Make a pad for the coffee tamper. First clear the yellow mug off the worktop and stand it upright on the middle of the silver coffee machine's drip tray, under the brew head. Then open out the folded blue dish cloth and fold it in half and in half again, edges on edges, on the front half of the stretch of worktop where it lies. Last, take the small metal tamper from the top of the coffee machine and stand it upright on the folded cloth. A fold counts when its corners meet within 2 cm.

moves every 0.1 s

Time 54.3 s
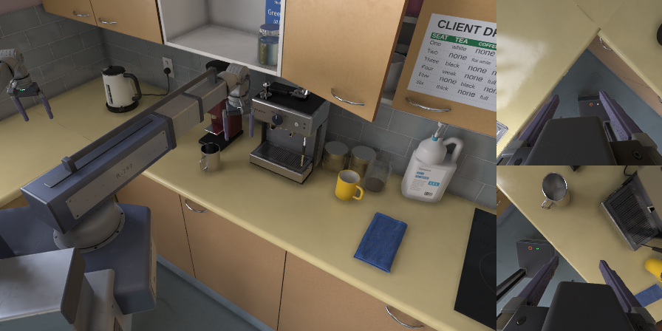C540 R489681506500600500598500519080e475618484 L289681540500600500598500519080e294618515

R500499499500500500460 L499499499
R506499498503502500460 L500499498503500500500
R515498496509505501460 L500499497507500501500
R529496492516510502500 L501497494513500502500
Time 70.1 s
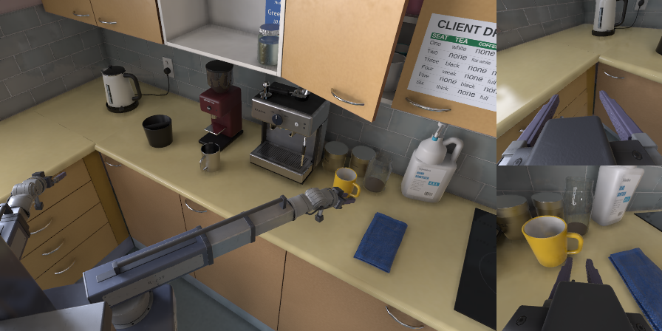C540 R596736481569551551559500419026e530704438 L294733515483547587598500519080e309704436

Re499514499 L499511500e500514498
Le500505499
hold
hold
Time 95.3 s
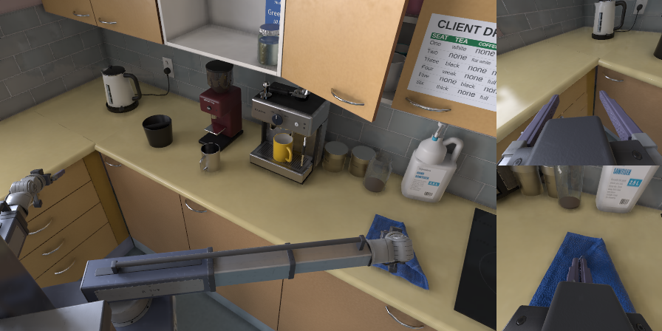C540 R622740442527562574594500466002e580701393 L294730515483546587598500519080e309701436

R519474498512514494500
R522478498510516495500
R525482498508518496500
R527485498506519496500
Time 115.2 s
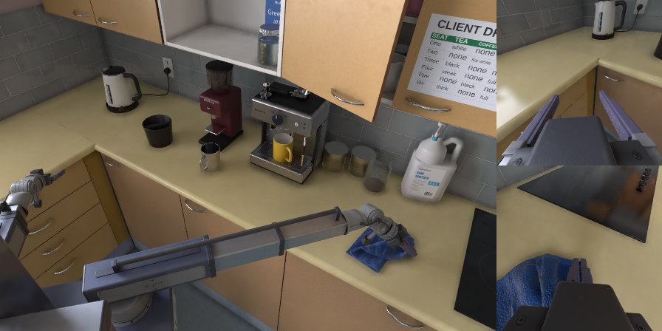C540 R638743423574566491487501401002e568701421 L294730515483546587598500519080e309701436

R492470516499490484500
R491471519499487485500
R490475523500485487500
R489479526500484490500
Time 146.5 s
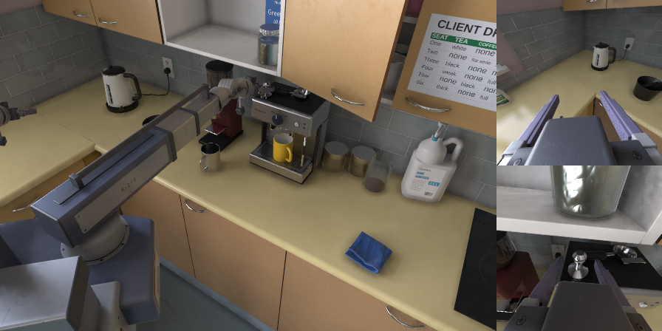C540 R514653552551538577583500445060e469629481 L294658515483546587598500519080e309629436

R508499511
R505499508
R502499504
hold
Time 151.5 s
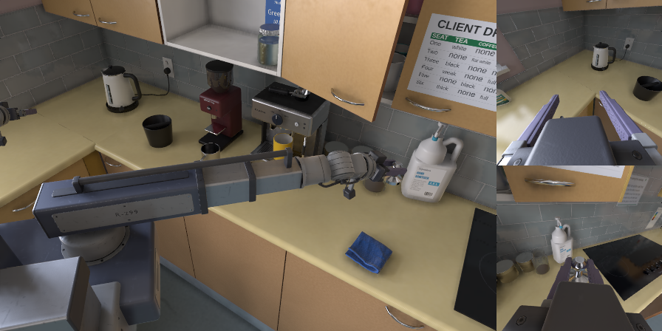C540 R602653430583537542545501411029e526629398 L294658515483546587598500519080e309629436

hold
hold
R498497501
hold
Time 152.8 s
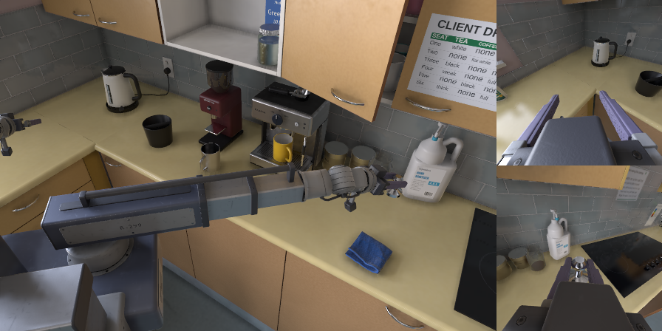C540 R605665428583538541544500410029e528641398 L294670514483546587598500519080e309641436

R498528501e501525501 L499530501e500525502
R499526500e501525501 L499529500e500525501
R499525500e500525500 L498527500e500525500
R499526500e500524500 L498528500e500524500
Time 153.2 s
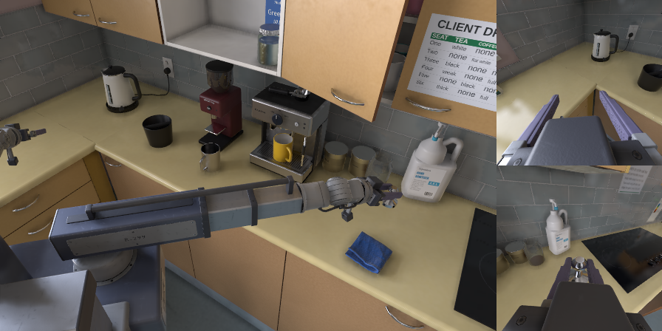C540 R604674428583539540544500410029e528651398 L294679515483548586598500519080e309651436

R498525500e500524500 L498527500e500524501
R498525500e500525500 L499528500e500525500
R499525500e500525500 L499527500e500525500
R499526500e501525500 L499528500e500525501
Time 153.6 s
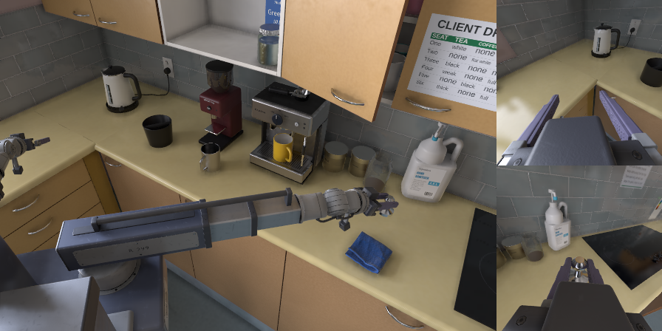C540 R604686428583539540544500410029e528661398 L294690515483547586598500519080e309661436

R499526500e500525500 L499528500e500525501
R498526500e500524500 L499528500e500524501
R499525500e500524500 L499527500e500524501
R499525500e500525500 L499527500e500525501
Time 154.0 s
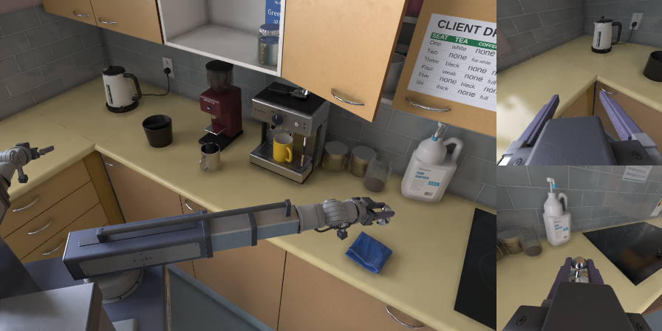C540 R604694428583539540544500410029e528671398 L294699515483548586598500519080e309671436

R499525500e500525500 L499528500e500525501
R498525500e500524500 L498527501e500524501
R498525500e499525500 L498527501e500525501
R499525500e500524500 L498527500e500524500
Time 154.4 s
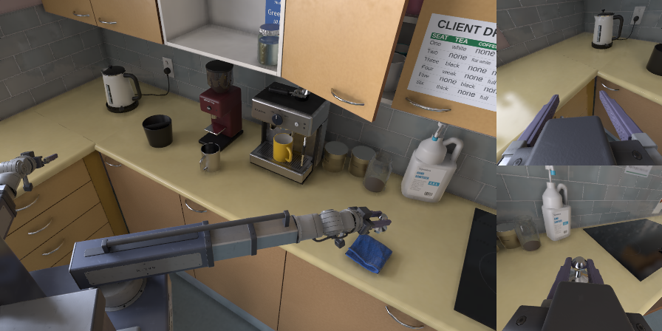C540 R604706428583539540544500410029e528681398 L294710515483547586598500519080e309681436

R499524500e500524500 L499526500e500524500
R499526500e500524500 L499528500e500524500
R498525500e500525500 L499527500e500525500
R499525500e500525500 L499527500e500525500
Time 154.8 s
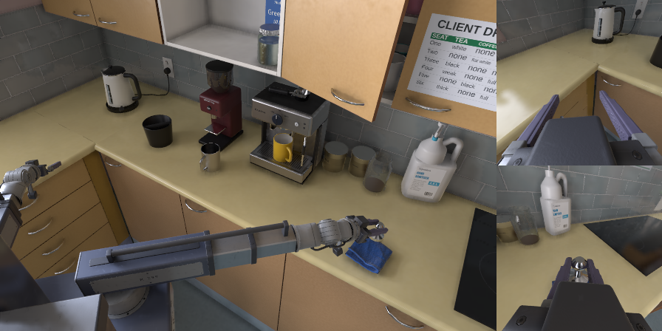C540 R604716428583539540544500410029e528691398 L294720515483547586598500519080e309691436

R499525500e500525500 L499527500e500525500
R499525500e500525500 L499527500e500525501
R498523500e499525500 L499525500e500525500
R498520500e498524500 L499522500e500524499
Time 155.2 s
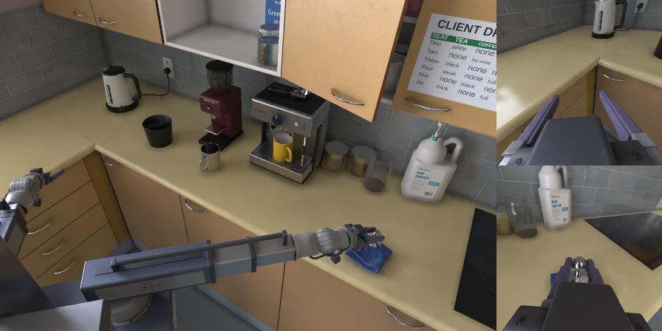C540 R604725428583539540544500410029e528701398 L294730515483547587598500519080e309701436

R499515500e499521500 L499518500e500521499
R499510500e500514500 L499512500e500514499
R499504501e500506500 L499506500e500506500
hold
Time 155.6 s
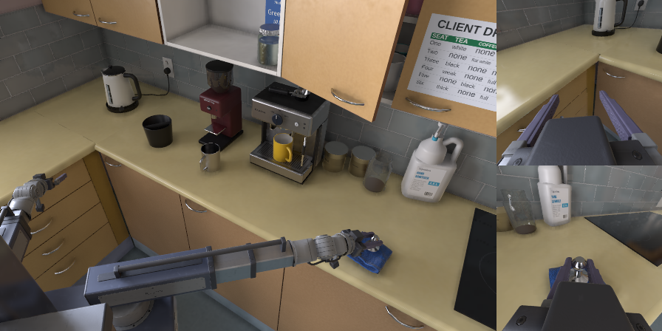C540 R604730428583537541544500410029e527707398 L294735515483546587598500519080e309707435

hold
R499498500
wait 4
R499499500 L499501501
R499500500 L499502501
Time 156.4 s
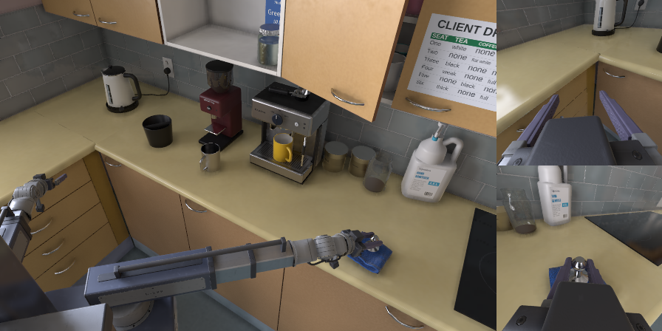C540 R604731428583538541544500410029e527707398 L294736515483546587598500519080e309707436

R499501500 L499503500
R498501500 L499503500
R498502500 L499503500
R499502500 L499504500
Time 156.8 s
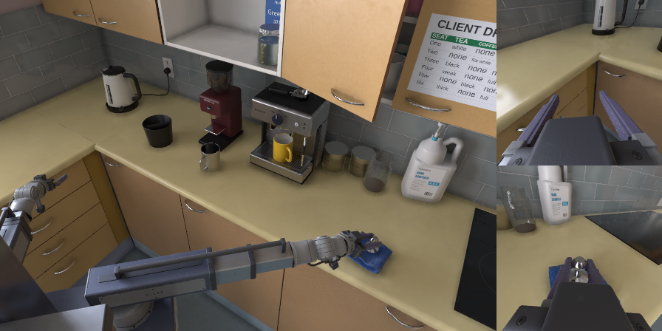C540 R604732428583538541544500410029e527708398 L294737515483546587598500519080e309708436

R499503500 L499505500
R499503500 L499505500
R499503500 L499505500
R499503500 L499505500
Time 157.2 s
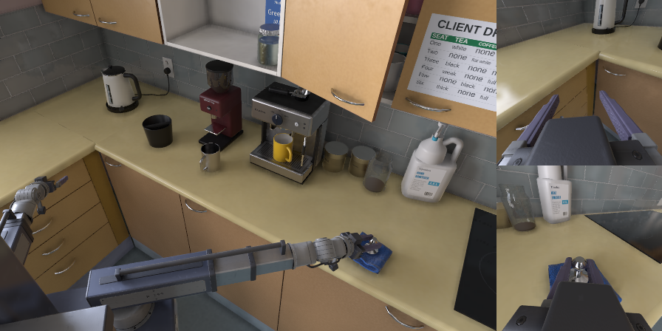C540 R604734428583538541544500410029e527710398 L294739515483546587598500519080e309710436

R499503500 L499505500
R499504500 L499505500
R499504500 L499506501
R499498500e500500500 L499499500e500500500
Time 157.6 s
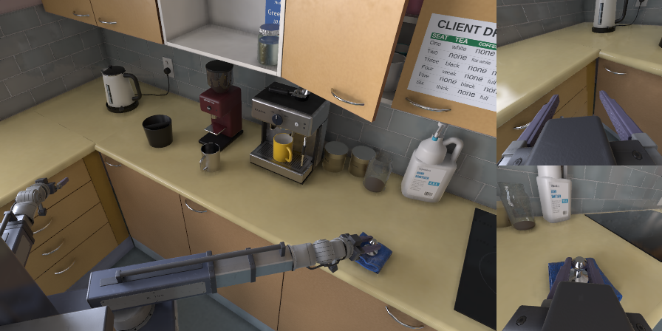C540 R604736428583537541544500410029e527712398 L294741514483546587598500519080e309712436

hold
hold
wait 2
R499499500500500500531
hold
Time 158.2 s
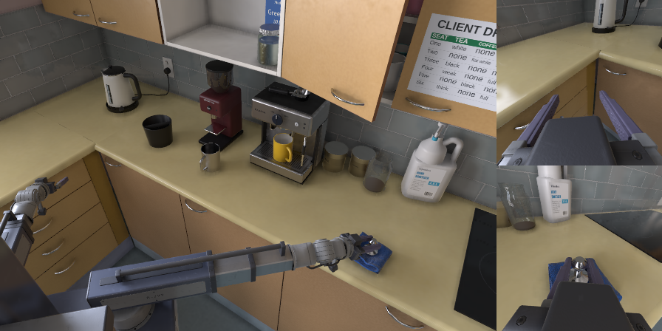C540 R604735428583537541544500410029e527712398 L294740514483546587598500519080e309712435

hold
hold
hold
hold
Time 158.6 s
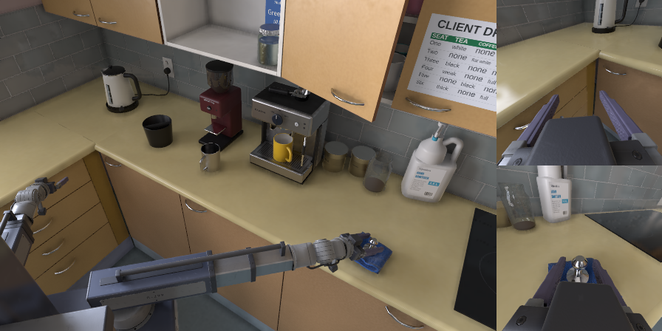C540 R604735428583537541544500410057e527712398 L294740514483546587598500519080e309712435

hold
R497498499
R492497497500500499500
R485495494501500498500
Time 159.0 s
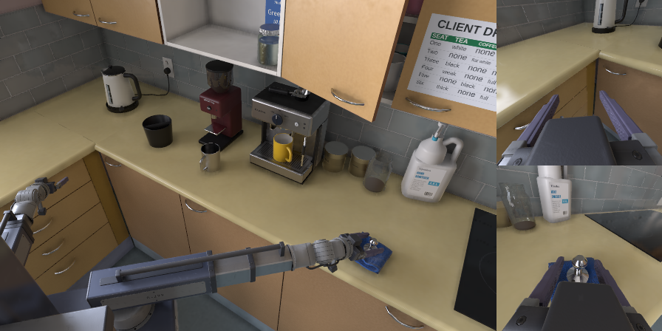C540 R603735427583537541544500410060e526712397 L294740514483546587598500519080e309712435

R479492491501500497500
R473490488502500496500
R469487486503500495500
R465484483503500494500
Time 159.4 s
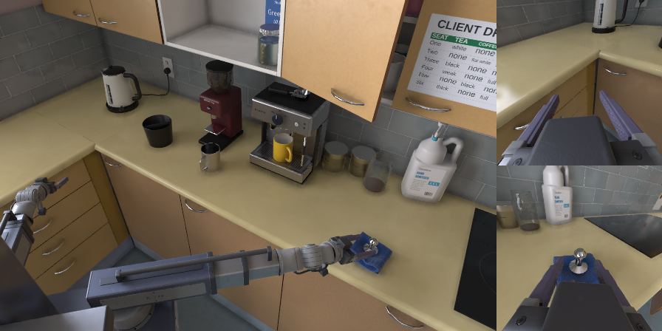C540 R594732423585532542544500410060e516712393 L294740514483546587598500519080e309712435

R462482482503500492500
R465483484503500493500
R472485488503500494500
R484491492
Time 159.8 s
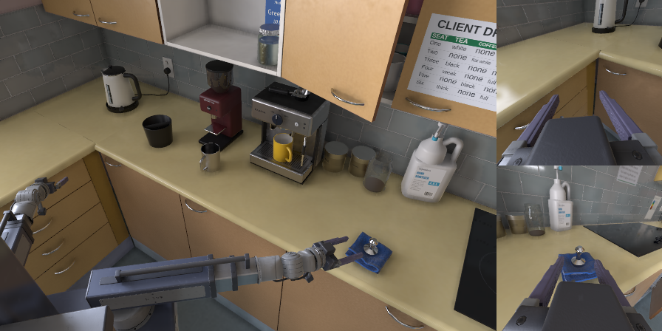C540 R581726417587523543544500410060e501712387 L294740514483546587598500519080e309712435

R493495496501500498500
hold
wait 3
R499499501
R499499502
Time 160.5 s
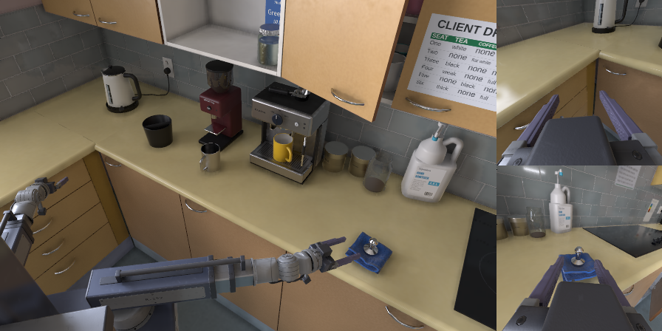C540 R579725416588521543544500410060e499712386 L294740514483546587598500519080e309712435

hold
R499499501
hold
hold
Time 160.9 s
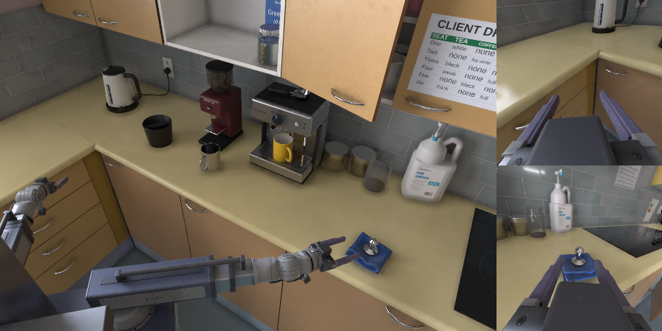C540 R579725416588521543544500410060e499712386 L294740514483546587598500519080e309712435

hold
hold
hold
hold
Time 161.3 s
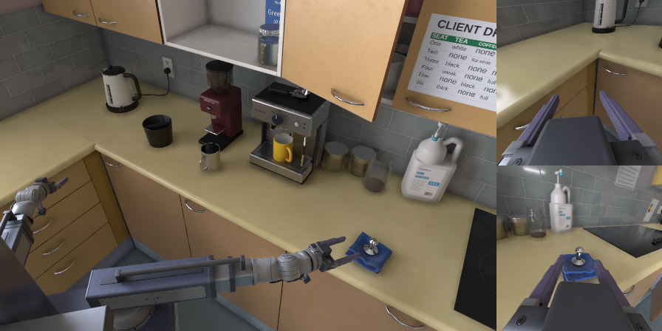C540 R579725416588521543544500410060e499712386 L294740514483546587598500519080e309712435

done
